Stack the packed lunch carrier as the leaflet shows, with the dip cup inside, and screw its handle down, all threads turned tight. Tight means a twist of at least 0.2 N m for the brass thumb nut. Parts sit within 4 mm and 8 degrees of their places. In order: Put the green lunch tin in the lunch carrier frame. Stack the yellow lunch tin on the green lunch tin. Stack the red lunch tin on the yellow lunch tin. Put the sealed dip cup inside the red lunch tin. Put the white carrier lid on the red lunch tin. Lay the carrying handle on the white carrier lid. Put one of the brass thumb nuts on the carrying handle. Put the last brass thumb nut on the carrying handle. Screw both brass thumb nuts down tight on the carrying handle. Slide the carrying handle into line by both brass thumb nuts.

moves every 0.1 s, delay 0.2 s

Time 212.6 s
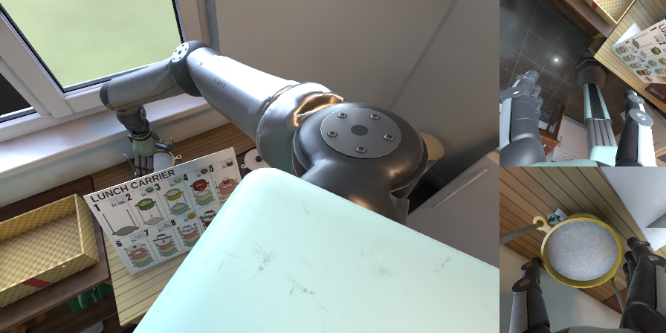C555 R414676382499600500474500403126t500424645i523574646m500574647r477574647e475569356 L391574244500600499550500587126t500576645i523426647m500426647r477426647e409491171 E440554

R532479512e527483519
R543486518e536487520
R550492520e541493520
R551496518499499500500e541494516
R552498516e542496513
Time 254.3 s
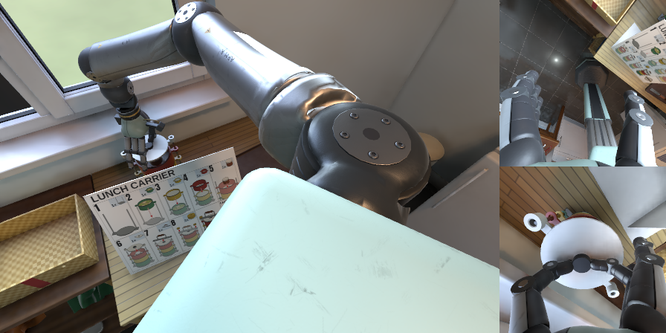C555 R414656381501600499482499402022t500478629i523582644m500518630r477582644e479555360 L391574244500600499550500587126t500576645i523426647m500426647r477426647e409490171 E440554

R501510499
R501508498
R501501499
hold
hold
R501504499
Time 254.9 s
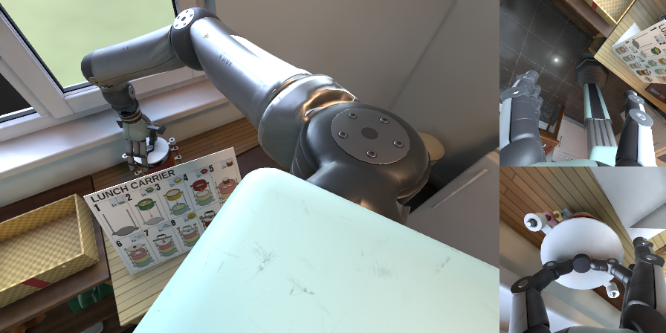C555 R414660381501600499482499402022t500478629i523582644m500518630r477582644e478557359 L391574244500600499550500587126t500576645i523426647m500426647r477426647e409490171 E440554

R501509499
R501510498
R501507499
hold
hold
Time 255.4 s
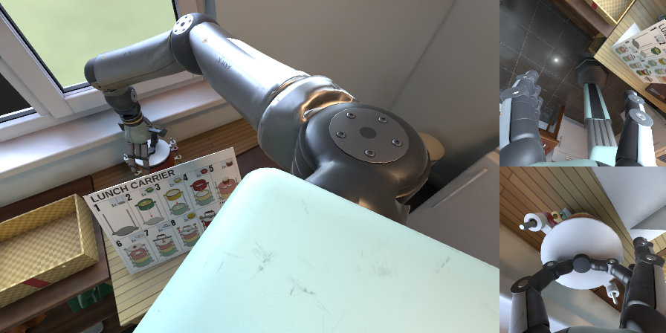C555 R414663381501600499482499402022t500478629i523582644m500518630r477582644e477559359 L391574244500600499550500587126t500576645i523426647m500426647r477426647e408490171 E440554

hold
hold
R501500499500499500500t500505499m500491496
Rt500502500m500497499
Rt500499500m500500501
R501499499m500501500
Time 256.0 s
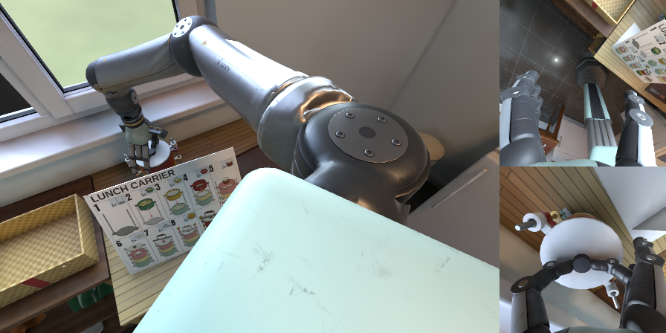C555 R414664381501600499483499401022t500478629i523582644m500518630r477582644e477560359 L391574244500600499550500587126t500576645i523426647m500426647r477426647e408490171 E440554

R501494498t500499500
R501488498t500499500m500501500
R501480499t500497500m500503499
R502477499t500493500i500507496m500507500r500507496
R502484499t500495500i500512493r500511493
Ri500516490r500511493
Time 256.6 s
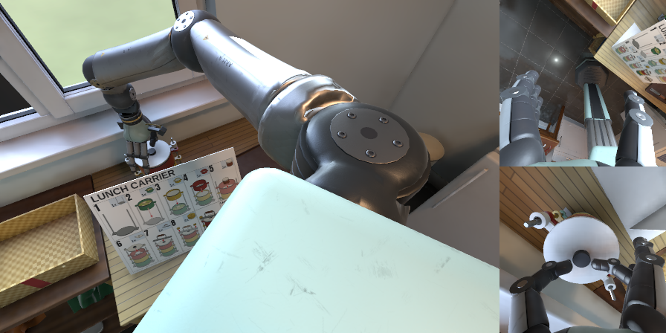C555 R414660381501600499483499401026t500476629i523582644m500520631r477582644e478557359 L391574244501600499550500587126t500576645i523426647m500426647r477426647e409490171 E440554

Rt500499500i500513490r500510493
Ri500509493m500501500r500508493
Ri500507494r500506495
Ri500507494
Rt500499503i500504497m500502502r500503498
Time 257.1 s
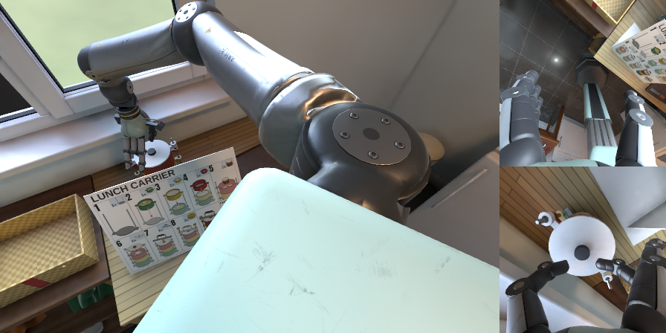C555 R414656381501600499483499401037t500471629i523596635m500526631r477596635e479555360 L391574244500600499550500587126t500576645i523426647m500426647r477426647e408490171 E440554

R501498499t500491510i500495504m500512510r500496503
Rt500474516i500483511m500529516r500489507
Rt500460514i500476515m500536514r500480512
Rt500462507i500478512m500530507r500480511
Rr500486506
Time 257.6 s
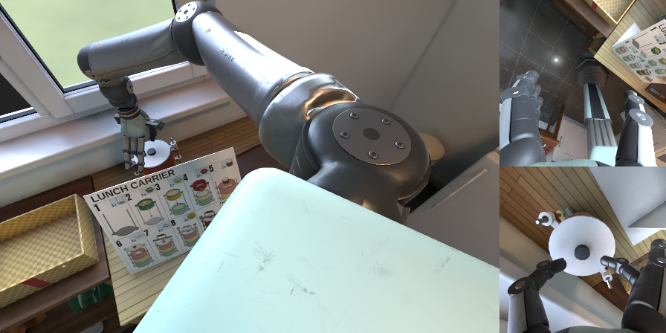C555 R414656381501600499483499401059t500462638i523596635m500539641r477594636e479555360 L391574244500600499550500587126t500576645i523426647m500426647r477426647e408490171 E440554

Rt500489498m500510499r500493503
hold
hold
R512497505500499500500t500503499i500496500m500497499r500496500
R524496511500497500500t500506500i500493500m500493500r500493500e517493510
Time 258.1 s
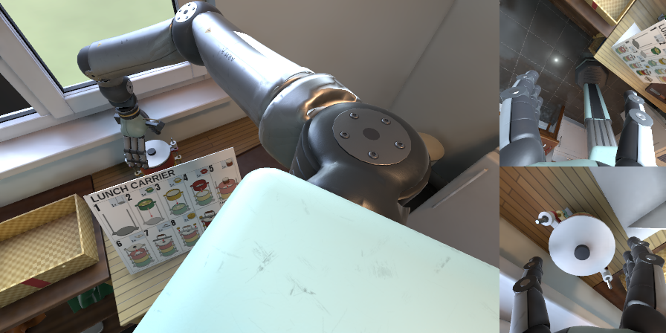C555 R414656381501600499483499401126t500425645i523574647m500573647r477574647e479555360 L391574244500600499550500587126t500576645i523426647m500426647r477426647e408490171 E440554

R537499517500495500500t500509500i500491500m500490500r500490500
R546502518500494500500t500510500i500490500m500490500r500490500
R551505517500493500500t500509500i500490500m500489500r500490500
R551505515500492500500t500508499i500489499m500490499r500489499
R551506513500492500500t500506499i500489499m500489499r500489499
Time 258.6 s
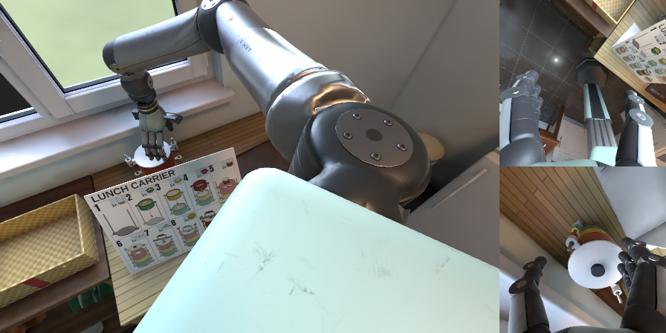C555 R428656388501600499490500401111t500434646i523564647m500563647r477564647e492552367 L391575244500600499550500587126t500576645i523426647m500426647r477426647e409490171 E440554

R551507510500492500500t500506500i500489500m500489500r500489500
R552508507500493500500t500507500i500490500m500489500r500490500
R552508504499493500500t500508500i500489500m500489500r500489500
R553508502500492500500t500509500i500489500m500489500r500489500
R553508499500492500500t500510500i500488500m500488500r500488500
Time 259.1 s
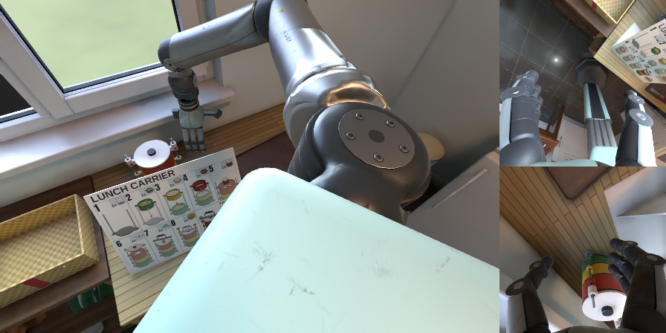C555 R456660395500600500505500400085t500443645i523548647m500547647r477548647e517552373 L391574244500600499550500587126t500576645i523426647m500426647r477426647e408490171 E440554

R552509496500493500500t500510500i500488500m500488500r500488500
R552510494500493500500t500510500i500488500m500489500r500488500
R552510492500492500500t500510500i500495500m500495500r500495500
R551509490500492499500t500510500i500495500m500496500r500495500
R550509487500492499500t500511500
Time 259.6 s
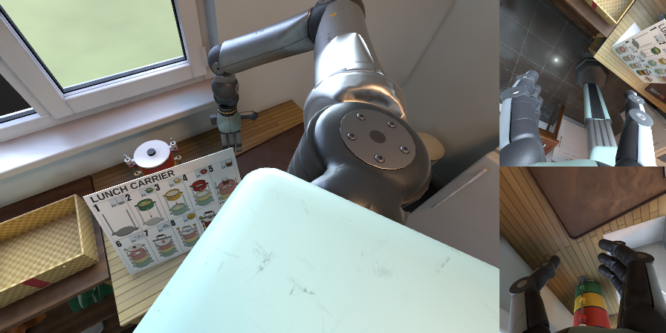C555 R484666395500600500519500402056t500456645i523531647m500530647r477531647e543555372 L391574244500600499550500587126t500576645i523426647m500426647r477426647e408491171 E440554

R550510485500493500500t500508500i500499500m500499500r500499500
R549510483500493500500t500503499i500497500m500497500r500497500
R548510480500492500500t500502499i500499500m500499500r500499500
R547510478500492500500t500504500
R547511475500493500500t500504500i500499500m500499500r500499500
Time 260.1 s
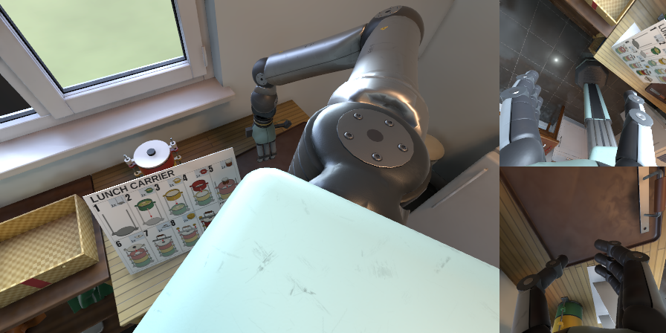C555 R512672389501600500533500406040t500468645i523526646m500526647r477526646e567558363 L391574244500600499550500587126t500576645i523426647m500426647r477426647e408491171 E440554

R545511474500493500500t500508498i500497499m500497499r500497499
R544511472500492500500t500502500i500501500m500501500r500501500e530498473
R541511470500493500500
R536511470500493501500
R529511475500494500500
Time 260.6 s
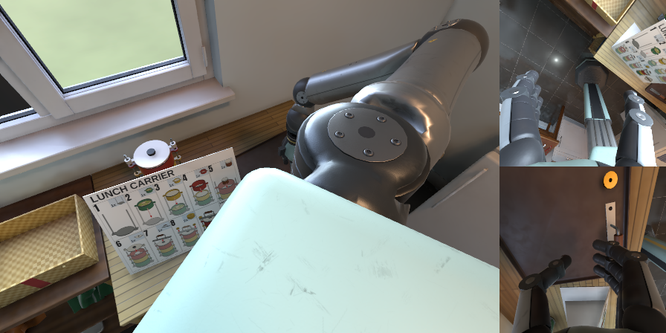C555 R537679376501600500547500412032t500474644i523524646m500524646r477524646e586558348 L390574244500600499550500587126t500576645i523426647m500426647r477426647e407491171 E440554

R519509482500497500500e510498489
R509505490e505501494
R503501497500499500500e503501497
Re501500500
R500499499
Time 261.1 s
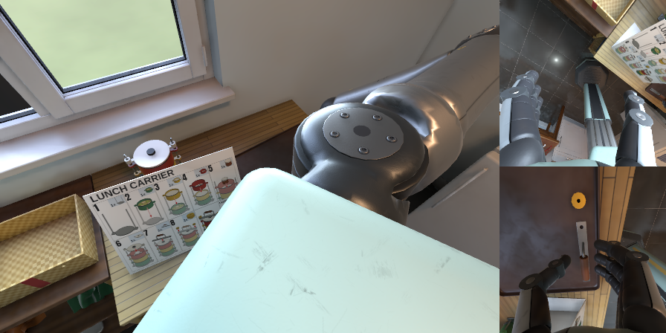C555 R549684366500600500554500416035t500472645i523526646m500526646r477526646e593555340 L390574245500600499550500587126t500576645i523426647m500426647r477426647e407490172 E440554

hold
hold
hold
hold
hold
hold
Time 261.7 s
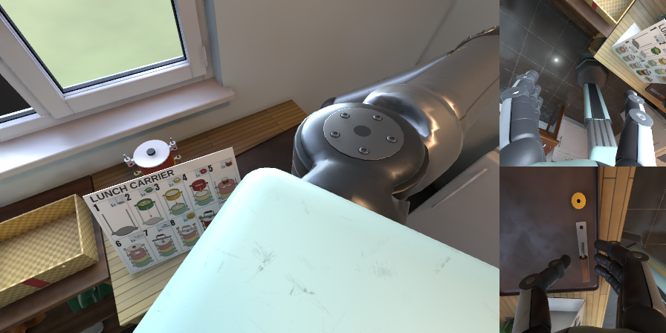C555 R550684365500600500555500416035t500472645i523526646m500526646r477526646e593556340 L390574245500600499550500587126t500576645i523426647m500426647r477426647e407490171 E440554

R499499499
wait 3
R493502494e493499508
R486506489e487496517
R482509487e481497522
R482510486e480498523
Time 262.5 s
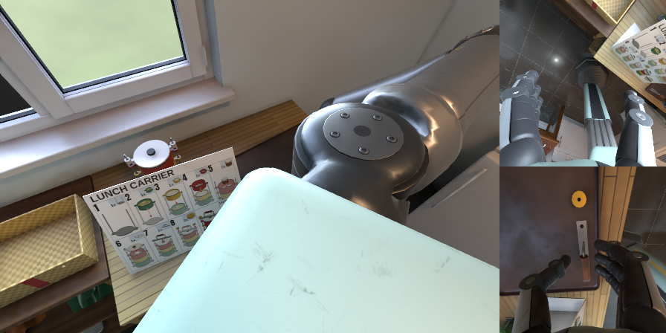C555 R549684365500600500555500416036t500472645i523526646m500526646r477526646e592556342 L390574245500600499550500587126t500576645i523426647m500426647r477426647e407490171 E440554

R487511489e480499521
R494512494501500501500e483500516
R498507497e490500509
hold
hold
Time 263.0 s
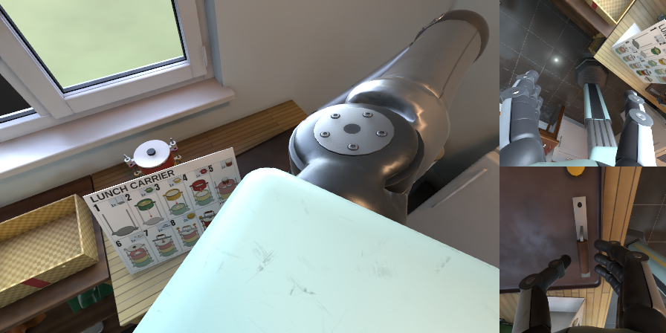C555 R541690359500600500555500416036t500472645i523526646m500526646r477526646e582555352 L390574245500600499550500587126t500576645i523426647m500426647r477426647e408491171 E440554

hold
Rt500502500i500499500m500499500r500499500
R500500500500499500500t500505500i500495500m500495500r500495500
Re495499505
R501499499500500500500t500505500i500495500m500495500r500496500
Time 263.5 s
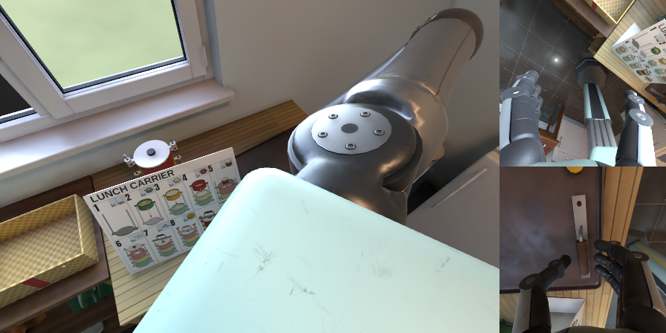C555 R540691359499600500555501416035t500472645i523526646m500526646r477526646e581555353 L390574245500600499550500587126t500576645i523426647m500426647r477426647e407491171 E440554

R500499498500501500500t500505500i500495500m500495500r500496500
Rt500505500i500496500m500495500r500496500
Rt500505500i500495500m500495500r500496500
Rt500505500i500495500m500495500r500496500
Rt500505500m500495500r500496500
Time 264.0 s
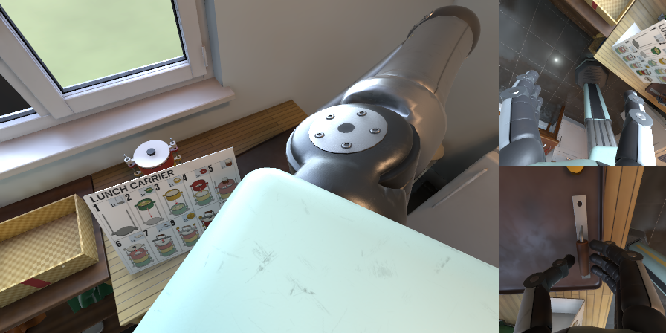C555 R540692359500600500555500416021t500479645i523519646m500518646r477519646e580554354 L390574245500600499550500587126t500576645i523426647m500426647r477426647e407491171 E440554

Rt500500501i500495500m500499500r500496500
Rt500499500i500501500r500495500
R501499499t500505498i500498499m500497499r500499499
Rt500512495i500496498m500494498r500497498
Rt500517493i500492497m500492497r500495497
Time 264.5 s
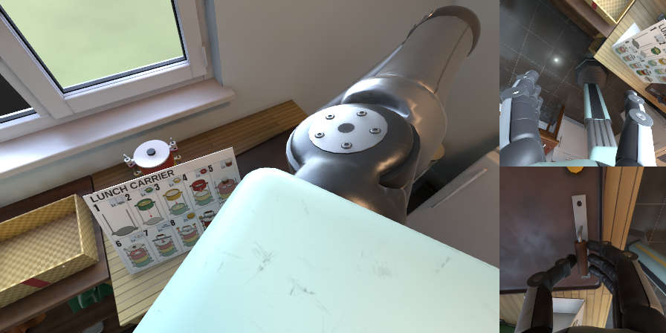C555 R540691359500600500555500416016t500481646i523515647m500515647r477515647e580554354 L390574245500600499550500587126t500576645i523426647m500426647r477426647e407491171 E440554

Rt500517493i500492497m500491497r500493497
hold
hold
Rt500515494
hold
R500498498
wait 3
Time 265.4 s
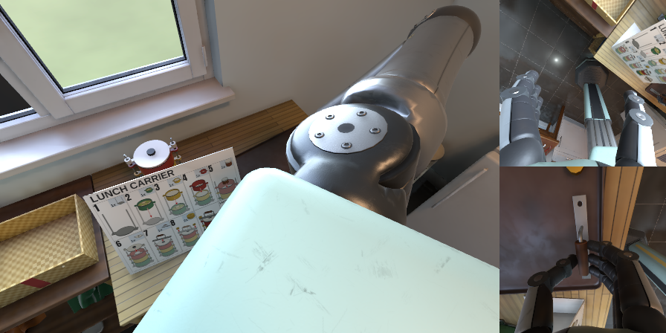C555 R540691359500600500555500416012t500484645i523515646m500515647r477515646e580554354 L390574245500600499550500587126t500576645i523426647m500426647r477426647e407491171 E440554

R500485500e505490496 Le500500500
R499470501e512484489
R495459506
R488454513500501500500
R482456518
R477459523500501500500
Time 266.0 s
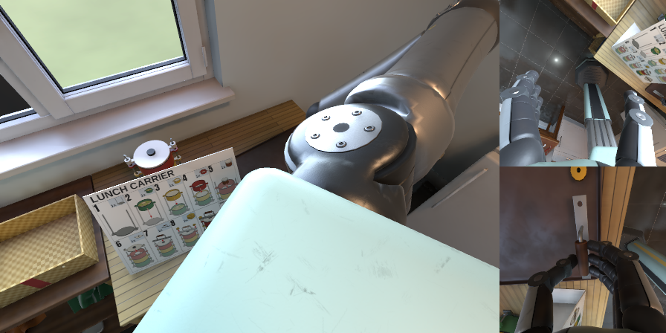C555 R540683360500600500555500416012t500484645i523515646m500515647r477515646e585549349 L390574244500600499550500587126t500576645i523426647m500426647r477426647e407491171 E440554

R472463526
R468468527500501500500e489509512
R465471526500501500500
R463473524500501500500
R460475522
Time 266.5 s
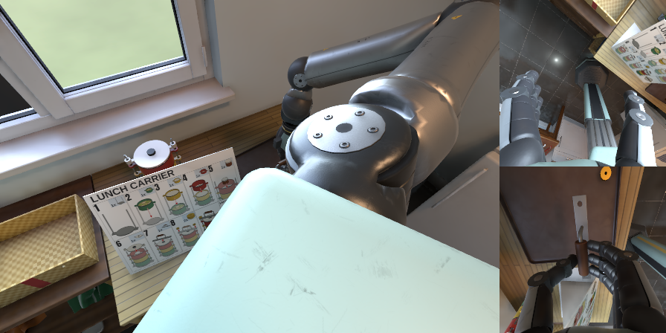C555 R528661372499600500553501415012t500484645i523515646m500515647r477515646e585548350 L390575245500600499550500587126t500576645i523426647m500426647r477426647e407491172 E440554

R457477521500501500500
R455479519
R456482516500501499500
R462486511
R469489506
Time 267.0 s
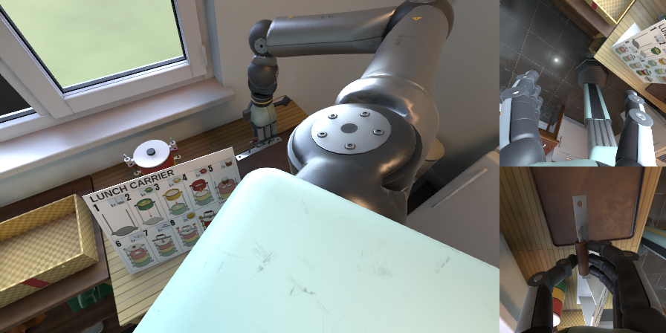C555 R504646386499600500552500414012t500484645i523515646m500515647r477515646e569553361 L390574244500600499550500587126t500576645i523426647m500426647r477426647e408490171 E440554

R475491504500501500500e476501510
R471490504e471495511 Le497498502
R461489504501501500500e462491513 Le498501502
R450487503e453489513
R446488499501501500500e449485510
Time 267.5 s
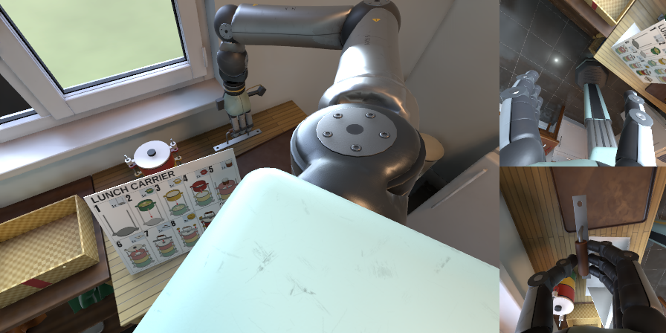C555 R486642390500600499550499414012t500484645i523515646m500515647r477515646e553556369 L391575244500600499550500587126t500576645i523426647m500426647r477426647e407491171 E440554

R448490495e448480506
R449490492e449479503
R451492489500501501500e450479499
R452495485e448481495
R453495483501501500500e451490493
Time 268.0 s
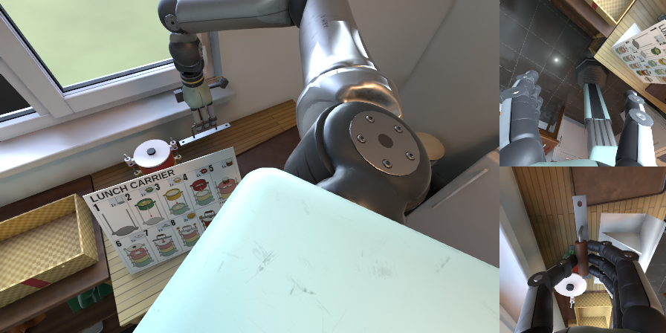C555 R458635390500600500549500413012t500484645i523515646m500515647r477515646e528546373 L391574244501600499550501587126t500576645i523426647m500426647r477426647e408491171 E440554

R453496480e454498492
R459500479e459500491
R470502481
R482502487500501501500
R494501494
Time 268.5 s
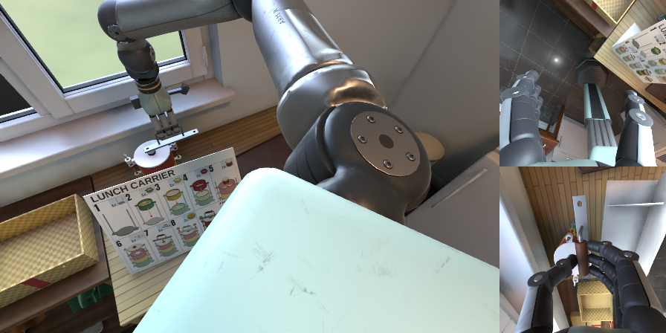C555 R433635381500600500548500412012t500484645i523515646m500515647r477515646e502541369 L391574244500600499550501587126t500576645i523426647m500426647r477426647e408491171 E440554

R500499498
hold
hold
Rm500490496r500493498
hold
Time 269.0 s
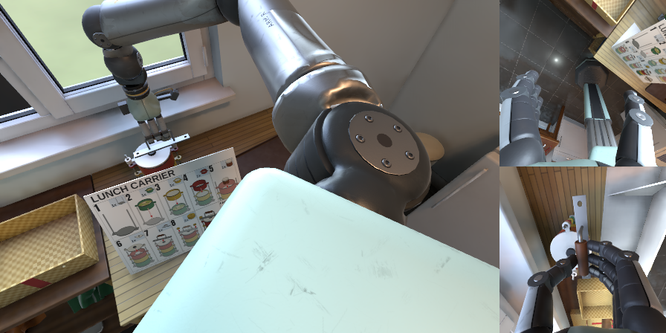C555 R428636378500600500547500412012t500484645i523515646m500515647r477515646e498542368 L391574244500600499550500587126t500576645i523426647m500426647r477426647e408491171 E440554

hold
hold
hold
hold
R491500502
R480502505
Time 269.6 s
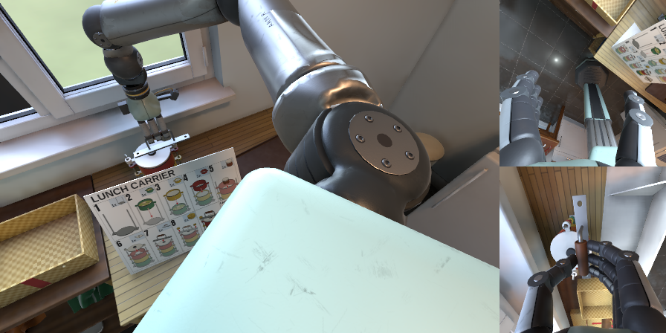C555 R428636378500600500547500412012t500484645i523514646m500514646r477515646e498542368 L391574244500600499550500587126t500576645i523426647m500426647r477426647e408491171 E440554

R474503506
R474503506
R480503505
R487504503
R495504501
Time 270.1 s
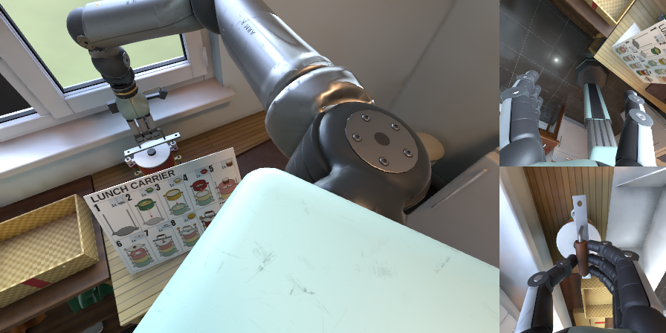C555 R418637381500600500547500412012t500484645i523514646m500514646r477515646e487543364 L391575244500600499550500587126t500576645i523426647m500426647r477426647e408491171 E440554

R500503500
R502504499
R501504499
R501504499
R501504498
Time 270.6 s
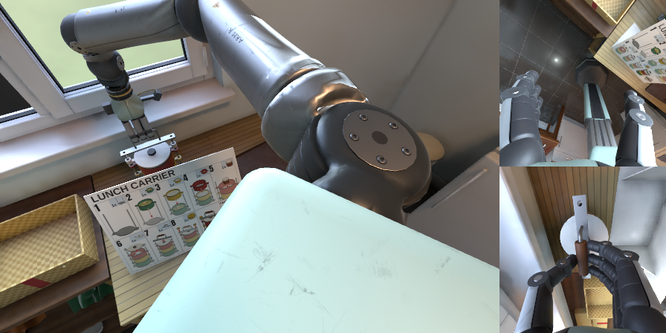C555 R414640382500600500547500412012t500484645i523514646m500514646r477515646e482546362 L391574244500600499550500587126t500576645i523426647m500426647r477426647e408491171 E440554

hold
hold
hold
hold
R501496499
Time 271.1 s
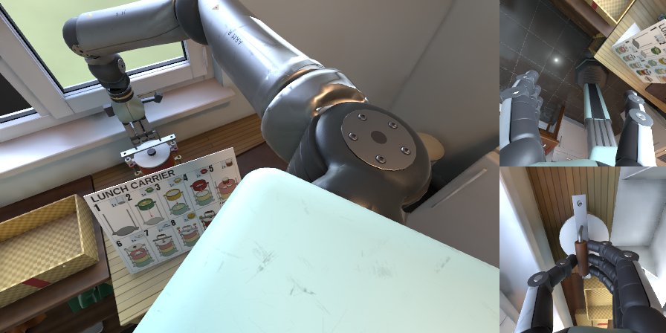C555 R414641383499600500547501412012t500484645i523514646m500514646r477515646e482546362 L391574244500600499550500587126t500576645i523426647m500426647r477426647e408491171 E440554

R501489499
R501484499
R502484498
R502489498
hold
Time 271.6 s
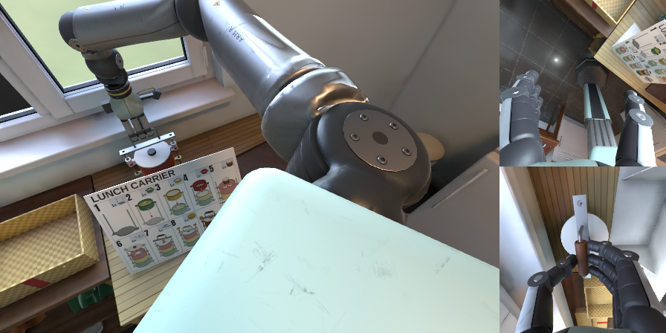C555 R414638382500600500547500412012t500484645i523514646m500514646r477515646e483544361 L391575244501600499550500587126t500576645i523426647m500426647r477426647e408491171 E440554

hold
hold
hold
hold
R502499498
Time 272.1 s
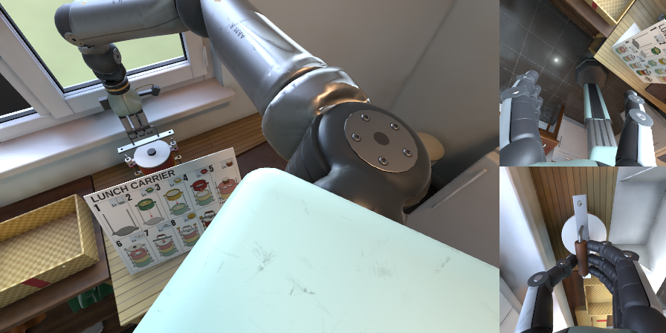C555 R414635382499600500547500412012t500484645i523514646m500514646r477515646e483543362 L391574244500600499550500587126t500576645i523426647m500426647r477426647e408491171 E440554

hold
hold
hold
R510499497
R519498494
R525498493
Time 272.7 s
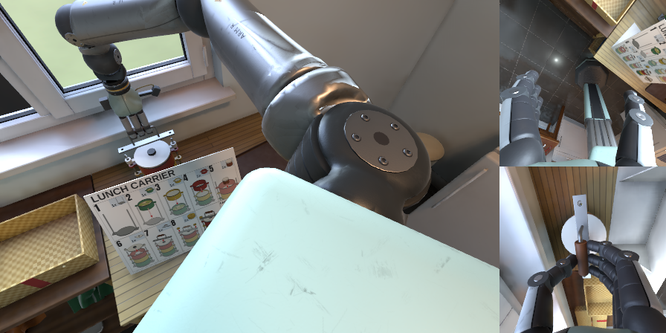C555 R414636382499600500547500412012t500484645i523514646m500514646r477515646e483543362 L391574244500600499550500587126t500576645i523426647m500426647r477426647e408491171 E440554

R527498493e522495509
R523498493e519496507
R517498494499500499500
R509499496
R502499498
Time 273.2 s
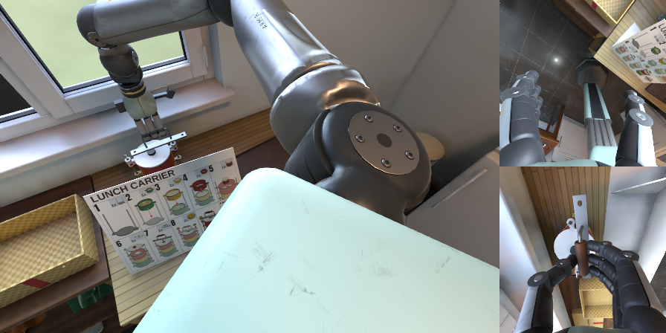C555 R426635379499600501547501412012t500484645i523514646m500514646r477515646e496541367 L391574244500600499550500587126t500576645i523426647m500426647r477426647e408491171 E440554

hold
hold
hold
hold
hold
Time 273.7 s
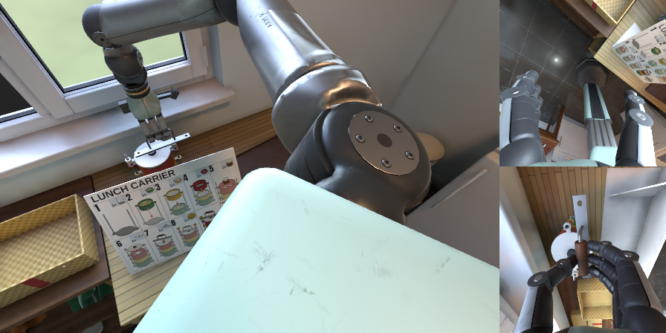C555 R428636379500600500547499412012t500484645i523514646m500514646r477515646e498542368 L391575244501600499550500587126t500576645i523426647m500426647r477426647e408491171 E440554

hold
hold
hold
R490500501
R479502504
R473503505501501500500
